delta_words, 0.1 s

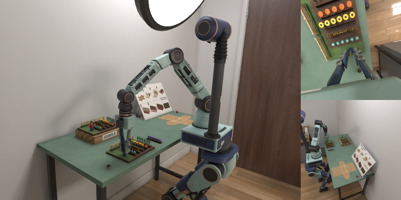R -118 498 1041, 0 100 0, 80 0 -60, 22. Base. Camera 554, 1 22 98, 100 -3 0

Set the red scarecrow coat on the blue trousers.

R right 3 up 37 away 10 cw 5 B500500500
